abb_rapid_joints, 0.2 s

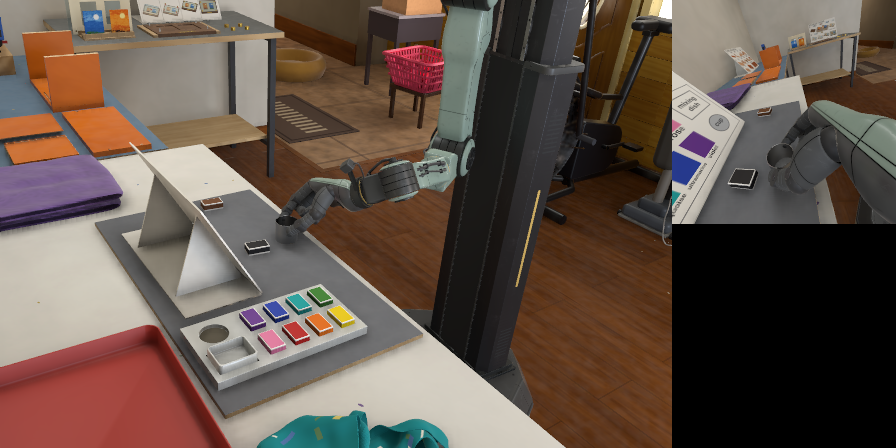R joints -32 -13 118 -59 -96 138, 483 -3 51, 74 -14 -65, -19 -98 0, 26, tips 20 25 149, 20 87 150, 8 53 88, -13 48 78. Torso joints 584. Base. Camera 1016 1057 689, -46 -75 -47, -87 49 6
MoveAbsJ [-32.1,-12.7,118.0,-58.9,-96.1,138.4], vmax, fine, tool0;
g_MoveTo 25.9;
Set_thumb [19.5,24.9,148.7];
Set_index [19.7,87.0,150.1];
Set_middle [8.4,52.8,87.9];
Set_ring [-13.5,48.5,77.8];
Set_torso [583.8];
Set_base [0.0,0.0,0.0];

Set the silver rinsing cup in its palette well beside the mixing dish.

MoveAbsJ [-32.1,-12.7,118.0,-58.9,-96.1,138.2], vmax, fine, tool0;
g_MoveTo 10.0;
Set_thumb [20.5,36.5,146.8];
Set_index [21.7,74.1,148.1];
Set_middle [8.4,52.2,84.2];
Set_ring [-13.5,48.5,74.6];
